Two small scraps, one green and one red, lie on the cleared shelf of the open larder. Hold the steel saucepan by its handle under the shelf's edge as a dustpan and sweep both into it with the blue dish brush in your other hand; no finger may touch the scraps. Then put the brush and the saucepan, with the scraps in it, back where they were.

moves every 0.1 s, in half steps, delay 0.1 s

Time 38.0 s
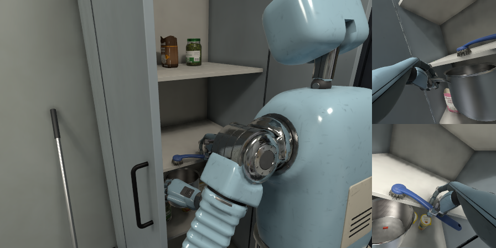C520 R519613468478597504482492598000t520572628i527606627m505565595r488604623l472630606e600614427 L484633430481583552583542462000t517415623i524403626m506407626r489406622l473387607e493614323

hold
hold
R499480502e490490515 L501498494504492500500
R492464503 L497500489504482500500
R464466508498498499500m501502500 L495500488504474502500
R435476516498496499500m501503500 L494500486505468503500
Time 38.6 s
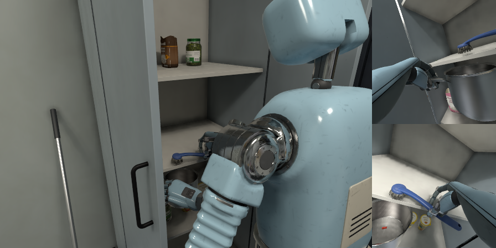C520 R518610468478597504482492598000t520572628i527606627m505565595r488604623l472630606e598612429 L484634429478583552585543468000t517415623i524403626m506407626r489406622l473387607e496615323

R417486522497494496500m501504501 L493502483505464503500
R410492526497494496500 L493502483504464502500
R408496529496494498500m500501502 L492502485505466503500e539516538
R410500530496494498500m499499502e442448529 L489502483505466503500e534514538
R409502532497494496500e451432547 L482500482504466502500e543512531
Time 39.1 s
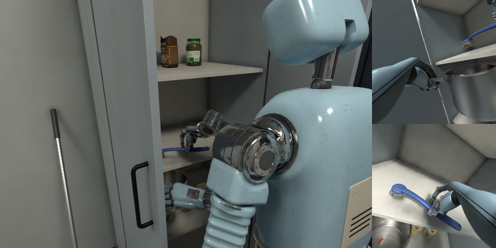C520 R497607474481598499477496597000t520572628i527606627m506568595r488604623l472630606e579603434 L481635424460581544589546498000t517415623i524403626m506407626r489406622l473387607e509622332

R410502535499494497500e449426541 L476500481504466502500e543510531
R412500535498492499500m500499499 L469500477504466502500e537506528
R411500533497492501500m501498498 L463500476504468502500e526504529
R411500528500490504500e445432506 L465498477504472502500
R412500527502488505500m501498499e452420511 L471498483502480501500
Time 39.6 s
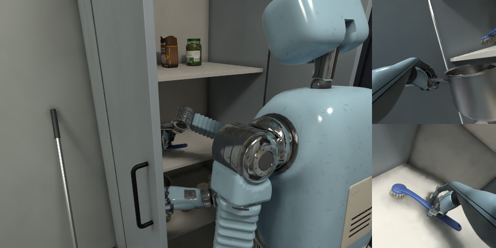C520 R472607483485599495471501596000t520572628i527606627m505566595r488604623l472630606e563585441 L473636418447579530584547526000t517415623i524403626m506407626r489406622l473387607e519624340

R419498526503490506500m500499500e452420502 L484496492502488501500
R429500520503490508500m499501501e450432488
R451506508e463454481
R472512497502498505500e476474485 L503496499
R487510495
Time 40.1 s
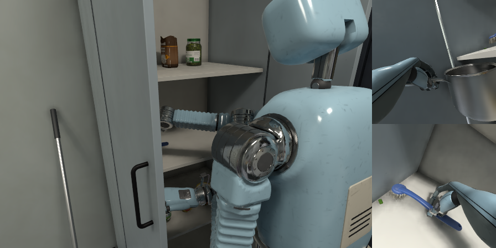C520 R452609488482598494463499593000t520572628i527606627m505566595r488604623l472630606e549565439 L468636416444579524581547535000t517415623i524403626m506407626r489406622l473387607e519624343

hold
Rm501501501 L501498498503500504500
Rm501502502
hold
Rm500502502 L502496501
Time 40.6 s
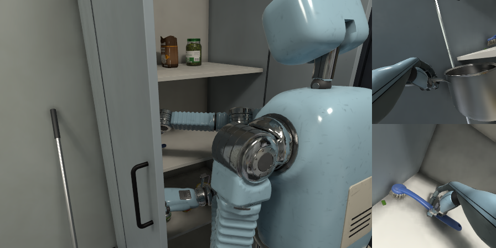C520 R450610488481598495463497593000t520572628i527606627m505567595r488604623l472630606e548564438 L468636416443579524581548535000t517415623i524403626m506407626r489406622l473387607e519624343

R502502496502504501500
R500504491502506501500
R500504487501508503500e494496495
R500504487501508503500e493494496
R500510491502506501500e493498492
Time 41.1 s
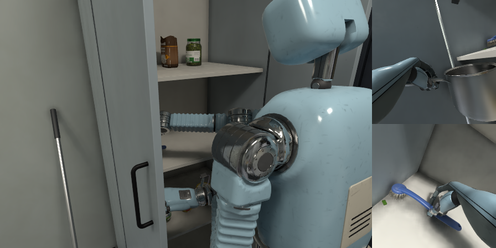C520 R450611486480598497467496594000t520572628i527606627m505567596r488604623l472630606e547564436 L468636416443579524581548535000t517415623i524403626m506407626r489406622l473387607e519624343

R502514492e494504495
R505508487500502500500e504504505
R510502480e514504516
R515500472500498500500e524506528
R519500467500494500500e531504536
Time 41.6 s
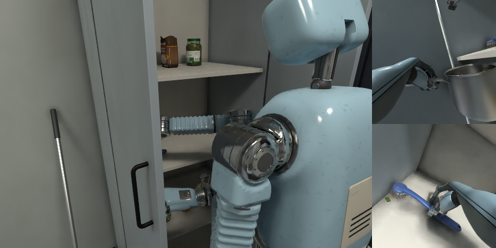C520 R451613483479598498470495595000t520572628i527606627m505568596r488604623l472630606e548565437 L468636416443579524581548535000t517415623i524403626m506407626r489406622l473387607e519624343

R519500467498484499500
R519498472498476499500m499499499
R515498479498470499500m499497499
R509500487498468499500r500497500
R504500493500468500500m500497499
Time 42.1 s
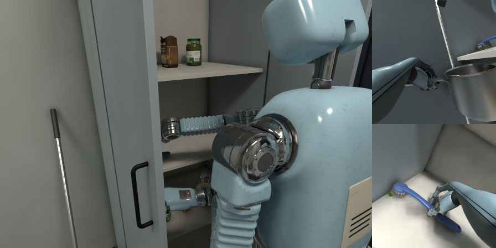C520 R455613476480598495455495589000t520572628i527606627m505567595r488603623l472630606e558567448 L468636416443579524581548535000t517415623i524403626m506407626r489406622l473387607e519624343

R500498496499470502500m500499500r500497500
R497498496499476502500m500501500
R497498496500482500500
hold
hold
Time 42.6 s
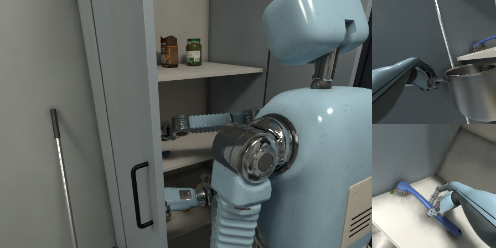C520 R456613475482598491435495576000t520572628i527607627m505565595r488600623l472630606e566568453 L468636416443579524581548535000t517415623i524403626m506407626r489406622l473387607e519624343

hold
R501500494 L500488504502498501500
R502500492498504499500 L498480512502494501500
R503500490498506499500 L495478513502492501500
R504498488500506500500 L494484508502494501500
